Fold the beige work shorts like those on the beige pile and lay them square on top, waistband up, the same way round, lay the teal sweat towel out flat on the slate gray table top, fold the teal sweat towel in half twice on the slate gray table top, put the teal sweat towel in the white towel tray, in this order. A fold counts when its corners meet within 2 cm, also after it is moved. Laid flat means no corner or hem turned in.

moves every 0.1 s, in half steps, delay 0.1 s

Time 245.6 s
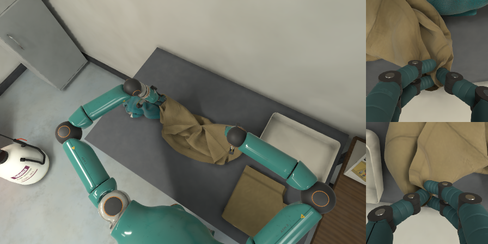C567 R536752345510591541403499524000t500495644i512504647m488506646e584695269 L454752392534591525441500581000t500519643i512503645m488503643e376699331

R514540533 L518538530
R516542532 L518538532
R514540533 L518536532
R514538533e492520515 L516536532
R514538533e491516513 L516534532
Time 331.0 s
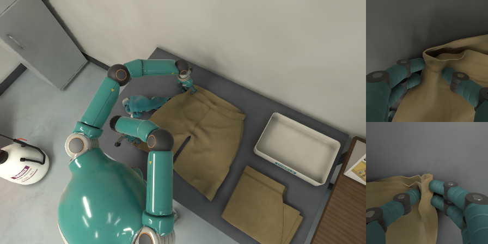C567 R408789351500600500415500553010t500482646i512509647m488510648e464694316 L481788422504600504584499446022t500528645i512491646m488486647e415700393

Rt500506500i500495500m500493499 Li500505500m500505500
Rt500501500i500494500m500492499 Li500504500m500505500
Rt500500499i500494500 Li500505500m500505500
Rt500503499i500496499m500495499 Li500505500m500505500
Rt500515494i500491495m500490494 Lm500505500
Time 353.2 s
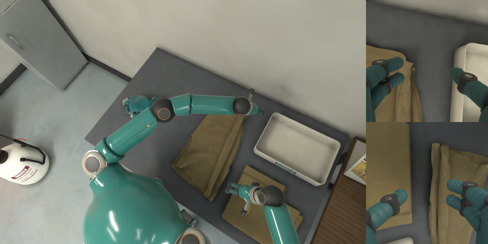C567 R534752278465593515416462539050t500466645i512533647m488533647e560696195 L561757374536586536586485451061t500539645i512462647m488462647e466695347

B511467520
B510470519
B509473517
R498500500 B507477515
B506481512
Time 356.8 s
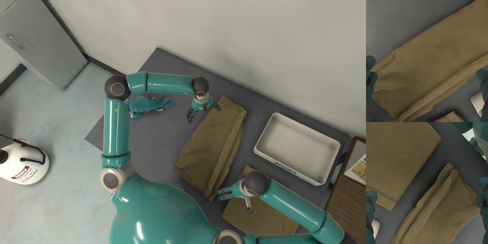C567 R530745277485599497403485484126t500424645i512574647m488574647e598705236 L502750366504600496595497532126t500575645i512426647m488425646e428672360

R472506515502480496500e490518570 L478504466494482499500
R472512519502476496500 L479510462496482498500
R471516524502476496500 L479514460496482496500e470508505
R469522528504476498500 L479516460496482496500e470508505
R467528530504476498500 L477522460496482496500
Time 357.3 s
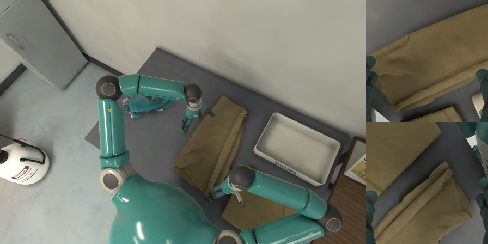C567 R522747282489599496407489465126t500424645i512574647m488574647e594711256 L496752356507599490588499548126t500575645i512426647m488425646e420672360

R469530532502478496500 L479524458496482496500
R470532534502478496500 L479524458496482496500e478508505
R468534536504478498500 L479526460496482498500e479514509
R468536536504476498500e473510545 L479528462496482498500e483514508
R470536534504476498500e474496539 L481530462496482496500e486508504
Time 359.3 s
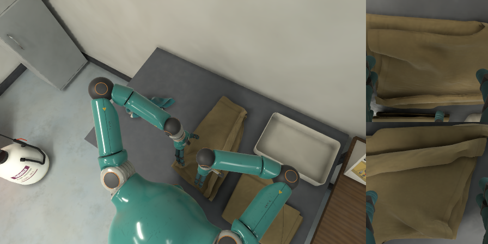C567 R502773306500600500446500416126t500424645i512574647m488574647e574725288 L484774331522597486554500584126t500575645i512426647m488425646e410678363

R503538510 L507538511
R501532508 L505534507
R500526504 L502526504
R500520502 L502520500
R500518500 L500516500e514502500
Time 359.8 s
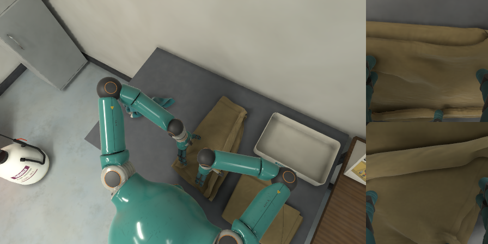C567 R503782308500600500446500416126t500424645i512574647m488574647e574731287 L485782333522597486554500584126t500575645i512426647m488425646e415683366

R500516498 L500516500
R500514500 L500514500
R500512500 L500514500
R500510500 L500510500
R500508500 L500508500
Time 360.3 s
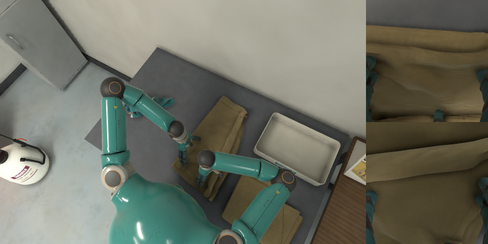C567 R503786308500600500446500416126t500424645i512574647m488574647e574733286 L485786333522597486554500584126t500575645i512426647m488425646e418685367

Lm500501500
hold
hold
R504500498 Lm500502501
R507500495
R511500493
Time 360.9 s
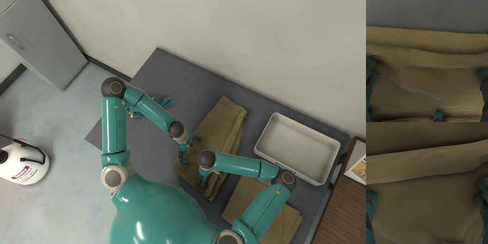C567 R503787307500600500446500416126t500424645i512574647m488574646e575734286 L485787333522597486554500584126t500575645i512426647m488425646e419685367

R513500490
R515500488 Lm500502501
R515500488
R517500488 Lm500503501
R517502488
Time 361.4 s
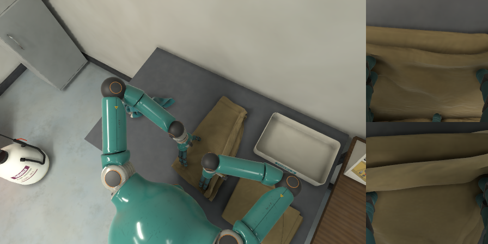C567 R508787304500600500446500416126t500424645i512574647m488574646e579734281 L485787333522597486554500584126t500575645i512426647m488425646e419685367

R519502488
R519500488
R518500486
R519500488
R519500488
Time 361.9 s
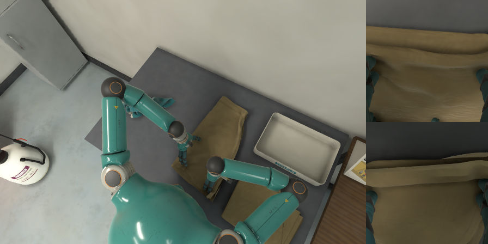C567 R512787301500600500446500416126t500424645i512574647m488574646e582733277 L485787333522597486554500584126t500575645i512426647m488427647e419685367

R517500488 Lm500501500
R517500488
R517500488
R519500488 Lm500500501
R521500488
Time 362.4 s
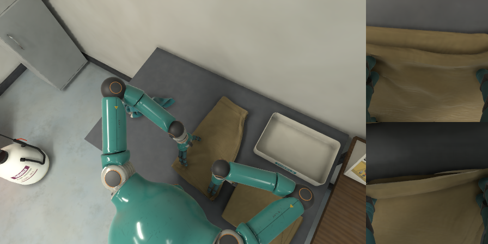C567 R518787297500600500446500416126t500424645i512574647m488574646e587732270 L485787333522597486554500584126t500575645i512426647m488427647e419685367

R521500488t500501500
R519502488
R519502490 Lm500500499
R517500490
R513500492
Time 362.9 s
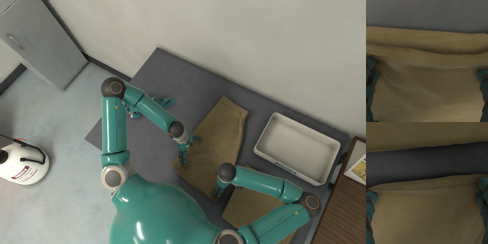C567 R523787294500600500446500416126t500425645i512574647m488574646e591731264 L485787333522597486554500584126t500575645i512426647m488427647e419685367

R509500495
hold
R502500498
hold
hold
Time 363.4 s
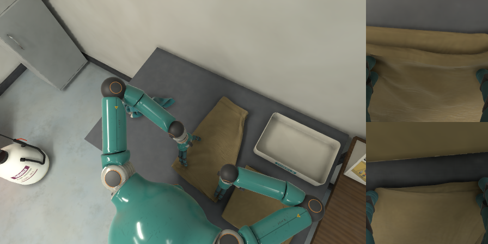C567 R524787293500600500446500416126t500425645i512574647m488574646e592731262 L485787333522597486554500584126t500575645i512426646m488426646e419685367

R500484502 L500486502
R500468504 L498470502
R502458504 L498456502
R502452502 L500450504
R502450504 L500450504
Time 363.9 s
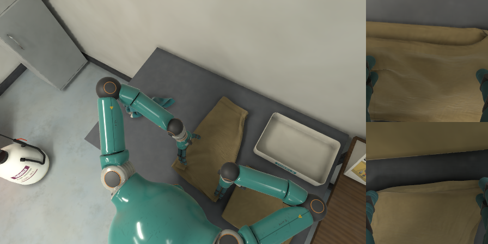C567 R524780294500600500446500416126t500425645i512574647m488574646e592727262 L485780334522597486554500584126t500575645i512426647m488426646e415683366

R503452508 L503454506
R508456513 L505460509500500502500e488480487
R510460519 L510464517
R513462527 L515466524502500502500
R518464536 L518466532502500502500
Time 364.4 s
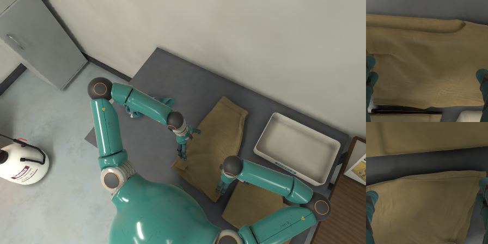C567 R526768297500600500446500416126t500425645i512574647m488574646e592719263 L487768337521597486554500584126t500575645i512426647m488426646e410678363

R521464544 L521468540
R524466548e495476507 L525470543500500502500
R524468552 L525472543
R524470550 L525474543502500502500
R523472546 L523478542
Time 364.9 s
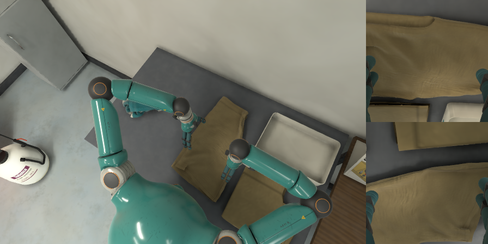C567 R532758310500600500446500416126t500425645i512574647m488574646e591713265 L493759348519597487554500584126t500575645i512426647m488426646e411677362

R521476542 L522480536502500502500
R516480534 L517484528502500502500
R513484525e496484504 L513488523502500502500
R508492513e498484500 L506492513
Re500490498 L502496504
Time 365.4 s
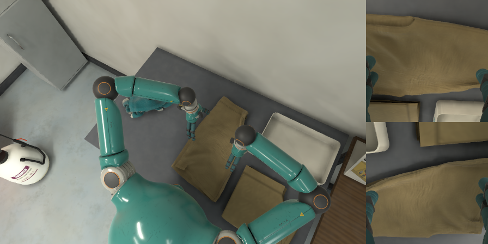C567 R537752319500600500446500416126t500425645i512574647m488574646e589710268 L498755356518598489554500584126t500575645i512426647m488426646e415677363

hold
R500500500500500502500
hold
hold
R501502506500512500500t500504500i500496500m500496500 L503502506502510500500t500495500i500504500m500505500
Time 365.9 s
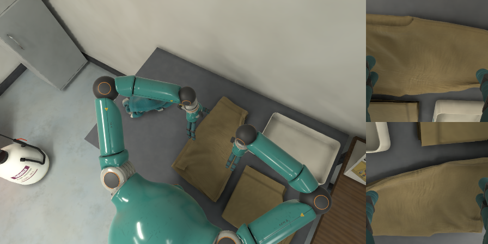C567 R537752320499600500446500416126t500425645i512574647m488574646e589709268 L498755356518598489554499584126t500575645i512426647m488426646e415677363

R504504514500522502500t500512500i500488500m500488500 L507502511504522500500t500487500i500512500m500513500
R506504519500526502500t500512500m500488500 L510504515504526500500t500487500i500512500
R509504521500526502500t500510500i500489500m500489500 L512506517506524499500t500490500i500511500m500512500
R507504523502524502500t500507500i500489500m500489500 L512504521506524497500t500493500i500511500m500512500
R507506525502524502500t500505500i500489500m500489500 L513504523506526497500t500495500i500511500m500512500
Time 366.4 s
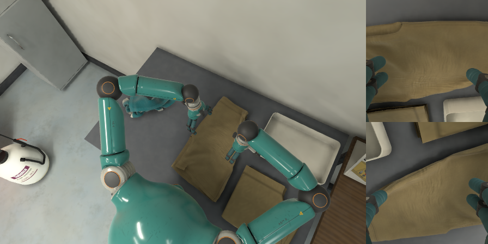C567 R539753325498600501428499430102t500440646i512559647m488559647e588710269 L501756360516598490571495570101t500560646i512441647m488443647e418679364

R509506529500526504500t500505500i500489500m500489500 L515506524506526499500t500495500i500511500m500512500e517508504
R510506533500526504500t500506500i500489500m500489500 L517506526504526500500t500495500i500511500m500512500e521508504
R510506533500526502500t500507500i500489500m500489500 L517508526504524498500t500493500i500511500m500512500e521508504
R510506535500526502500t500508500i500489500m500488500 L517508528506524497500t500492500i500511500m500512500e517514506
R510508537500524502500t500509500i500489500m500488500 L520506530506524499500t500491500i500512500m500512500e523514505
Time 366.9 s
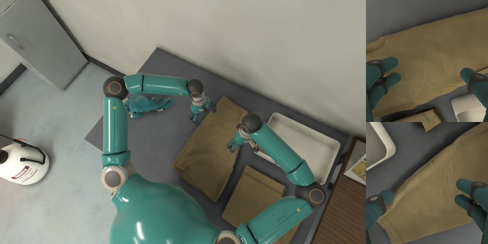C567 R541755334495600502413496450076t500449646i512543647m488542647e586711273 L505757368515598491586491550075t500551646i512458647m488461647e423682366

R512508537502524502500t500509500i500488500m500489500 L520508532506526499500t500491500i500512500m500505500
R513506539502526502500t500509500i500495500m500495500 L520506532506526497500t500491500i500505500m500505500
R513508539500526502500t500508500i500495500m500495500 L520508532506524497500t500491500i500505500m500503500
R511506541500524502500t500511500i500497500 L522508532506524497500t500489500
R513508541502524502500t500503499i500495499m500496499 L520510532504524500500t500493499i500508499m500507499
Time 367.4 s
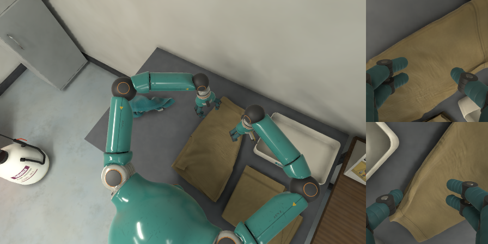C567 R544757343493600503405495470055t500460646i512533647m488532647e584712277 L510759375515599492595488530054t500539646i512468647m488468647e429686367

R513508539502526502500t500513497i500488497m500488497 L520508534504526500500t500498500i500501500m500501500
R513508539500526502500t500502500i500499500m500499500 L522506534506526497500t500495499i500504499m500504499
R513506541500526502500t500511498i500494499m500495499 L522506532506524497500t500498500i500498500m500498500
R513506539502526502500t500499501i500505501m500506501 L520508532506524497500i500498500
R510506537502524502500 L520508532506524499500
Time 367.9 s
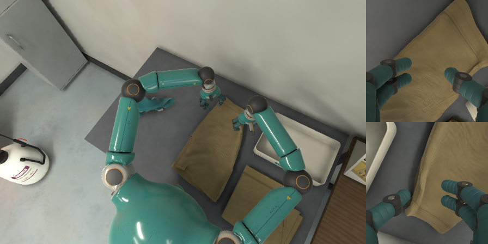C567 R548759355492600505400493494037t500471644i512526646m488526646e579714282 L516761384514599493599486506043t500532645i512472646m488472646e436692368

R510508537502524502500 L518508530506524499500
R510508537500526502500e482496516 L519506528506526497500
R510506535500526502500 L517506528506526497500
R510504531502526502500 L515506528506524497500
R509506529502526502500 L517506524506524497500
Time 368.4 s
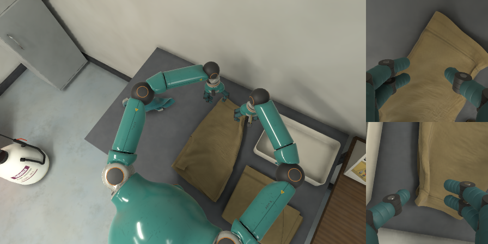C567 R551760365492599508402490518044t500469645i512530646m488530646e574713288 L521763393514599494597485481045t500532645i512470647m488470646e443697368

R509506527500526502500 L515506522506526499500
R507504525500524502500 L512506521506526499500
R507504523502524502500 L512504519506524497500
R506504519502526504500 L510504517504524498500
R506504515500526504500 L510504513504526500500
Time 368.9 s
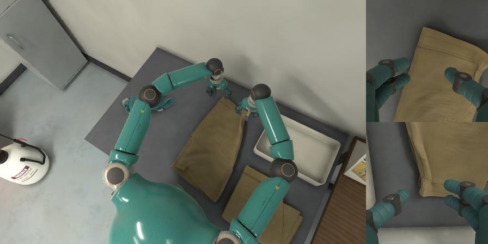C567 R553762372491599511410488541044t500469645i512530646m488530646e570714292 L525764398514599496590485458045t500532645i512470647m488470646e450701366

R506504513500524502500 L507502511506524499500
R501500508500514500500 L505500505504514500500
L500500502
R500500500
hold
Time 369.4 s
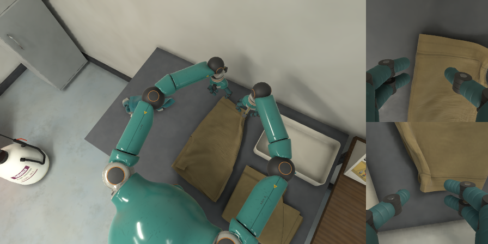C567 R553762374492599512416487553044t500469645i512530646m488530646e568715294 L526765400514599497583487446045t500532645i512470647m488470646e453703365

R500502500 L500502500
R500510500500500502500 L500508500
R500520502 L502516500498500498500
R500530502500500504500 L504524500496500498500
R498536504 L502530500496500498500
R500540504500500504500 L504532498
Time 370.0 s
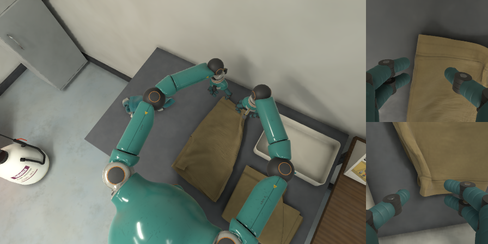C567 R553768374489599512417485553044t500469645i512530646m488530646e568718294 L527770400515599494583485446045t500532645i512470647m488470646e453707366

R498542502498500504500 L504532498498500498500
R498538502 L502532498496500498500
R498534502500500502500 L502530500
R500530502500500502500e500510500 L502528500
R498528502e498506500 L504524498
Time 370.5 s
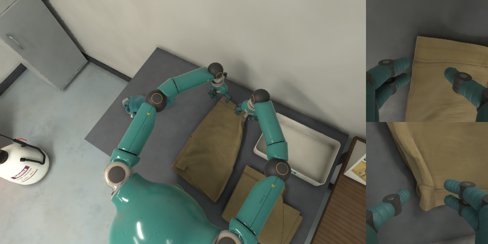C567 R553779375487598511417483553044t500469645i512530646m488530646e567723294 L527778400516598492583483446045t500532645i512470647m488470646e454712366

R498526502e496510500 L502524498
R498524500 L502524500
R498524500 L502524500
R498524500 L502522498
R498520502 L502518498
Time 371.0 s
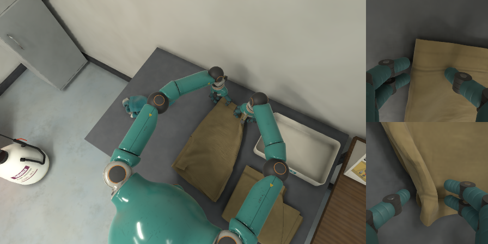C567 R553785375486598511417483553044t500469645i512530646m488530646e567726294 L528784399516598492583483446045t500532645i512470647m488470646e455715366

R498518500 L502516500
R500516500 L502514500
R500512500 L502510500
L502508500
hold
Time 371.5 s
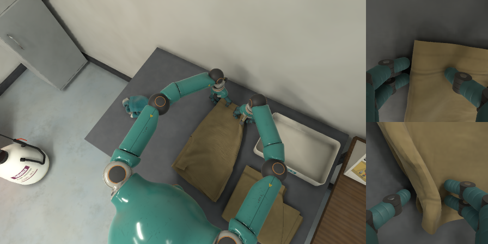C567 R552787376487599511417483553043t500470645i512530646m488531646e566728295 L528787399516599493583483446045t500532645i512470646m488470646e456717365

Rt500498501 Lm500499501
hold
Rt500502501i500496500m500497500 Lt500496500i500503500m500503501
R498512502t500504501m500496500 L502508500498500498500i500504501m500504501
R498512502502500504500i500495500 L502508498498500496500t500496500
R496512502t500504500i500496500m500496500 Lt500496500i500504500m500504500
R494514503t500504500i500496500m500496500 L504510498498500498500t500496500i500505500m500504500
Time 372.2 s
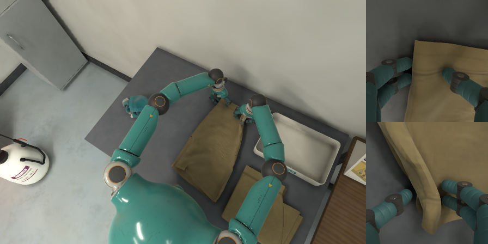C567 R553787376487598512417483553037t500472645i512526646m488528646e566728295 L528787399516598492583482447038t500528645i512473647m488473646e456717366

R493514505501500506500t500504500i500496500m500496500 L504510498498500498500t500496500i500505500m500504500
Ri500496500m500496500 L504508498498500496500t500496500i500504500
R495514505502498504500t500503501i500496500m500496500 L504508498496500496500t500496500i500504500m500503501
R493514505502498504500t500503501i500496500m500496500 Lt500496500i500504500m500503501
R492514503t500503501i500496500m500496500 L504510498498500498500t500496500i500504500m500503501
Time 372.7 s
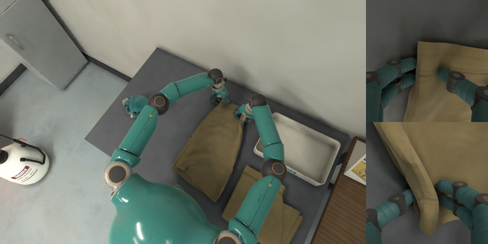C567 R552788376485598512417481553027t500477644i512520646m488523646e566728295 L529787399518598491582480447026t500522645i512480646m488478646e455717366

R490514503503500506500t500503501i500496500m500496500 Lt500496501i500504501m500503501
R491514505t500503501i500496500m500496500 L504510498498500496500t500496500i500504500m500503501
R493516505t500502501i500496500m500496500 Lt500495500i500504500m500503501
R493516505500500504500t500502501i500496500m500495500 L504510498t500494500i500504500m500503501
R492514503t500502501i500496500 L504510498498502498500i500504501m500503501
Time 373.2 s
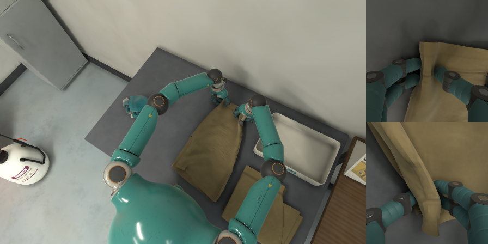C567 R550788377483598513418478553015t500484644i512515646m488517647e565729295 L529788399520598490582478447014t500516646i512486646m488485646e455718366

R492514503502498504500i500495500m500495500 L504510498496502496500t500494500i500504501m500503501
R494516503502498504500t500502501i500495500m500495500 Lt500494499i500504500m500503501
R494516503500500504500t500502501i500495500m500495500 Lt500493499i500505500m500504501
R496516502500500504500i500495500m500494500 L502510500498500498500t500498499i500505500m500504500
R496516500t500502501i500494499m500494499 Li500505500m500504500
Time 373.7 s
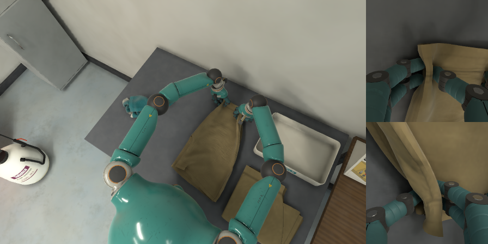C567 R550788377481597515418476552008t500487644i512511647m488513647e566730295 L530788398521597488581476447006t500513646i512490647m488489646e455719366

Rt500497501i500494499m500494499 Li500505500m500504500
Rt500497501i500494499m500493499 Li500505500m500504500
Ri500499500 Li500506499m500504500
Rm500493500 Li500505499m500504500
R500512498500500500500t500506498i500493497m500493497 L500502498502500500500t500498499m500504500
R500504496504500498500t500517492i500484492m500484492 L498494496506500497500m500505500e477474509
